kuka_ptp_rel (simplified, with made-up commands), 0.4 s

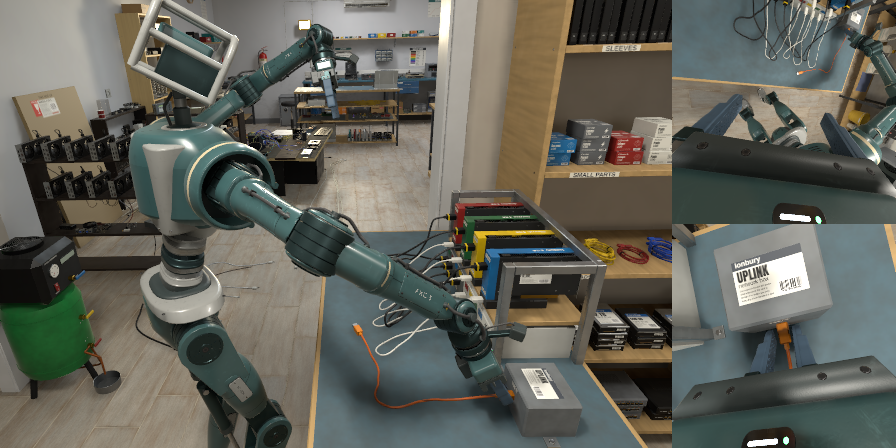R joints 50 92 -88 81 72 -26 43, 375 -678 874, 42 -30 -86, -58 -81 0, 24. L joints 114 19 -74 70 -56 99 -152, 453 10 1329, -9 -43 -90, -58 -71 40, 110. Torso joints 463. Base. Camera -246 -1049 1514, 51 77 -39, 83 -56 -3

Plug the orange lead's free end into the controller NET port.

R: PTP_REL {A1 3.51, A2 7.64, A3 2.42, A4 7.33, A5 6.76, A6 -4.19, A7 -11.17}
L: PTP_REL {A1 0.23, A2 -0.09, A3 0.09, A4 -0.26, A5 0.11, A6 0.22, A7 0.01}
SET_torso({t1 -2.1})
